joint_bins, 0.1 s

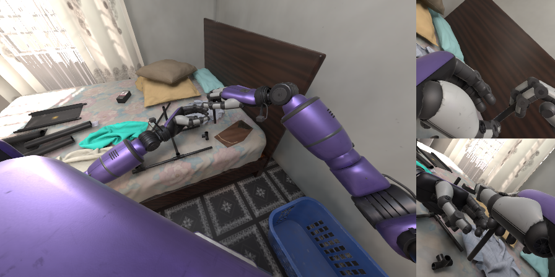R joints 77 7 -54 85 70 -55 -17, 829 228 192, 10 39 -91, 24 88 41, 0, tips 112 167 140, 42 141 183, 8 147 194, -23 137 185, -55 120 159. L joints 13 42 -10 118 27 -10 104, 815 323 181, 49 -87 1, -87 -49 0, 35, tips 27 -52 218, 41 -113 219, 11 -112 219, -17 -70 116, -37 -68 104. Torso joints 144. Camera 219 33 671, 63 29 -72, 41 -91 -1

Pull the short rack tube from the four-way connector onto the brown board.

128 128 128 128 128 128 128 0 128 128 128 128 128 128 128 128 128 128 128 128 128 128 128 130 123 127 127 127 126 127 53 128 128 128 128 128 128 128 128 128 128 128 128 128 128 128 128
